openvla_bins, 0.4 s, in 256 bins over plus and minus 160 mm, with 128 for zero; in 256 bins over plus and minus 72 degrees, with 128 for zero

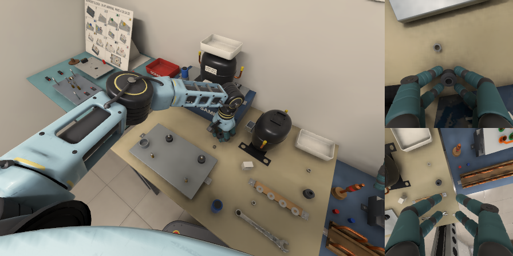R 436 128 333, 0 59 81, 63 63 -46, 24, tips 19 -20 131, 19 20 131, -19 20 131, -19 -20 131. L 123 29 676, 0 59 81, -66 -60 45, 18, tips 18 16 131, 19 -18 131, -19 -17 131, -19 18 131. Base. Camera 1379, 0 -59 -80

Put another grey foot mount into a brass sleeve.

128 128 128 128 128 128 54 128 128 128 128 128 128 128 128 128 128 128 128 128 128 128 128 128 128 11 128 123 128 128 133 128 128 133 128 128 123 128 128 128 128
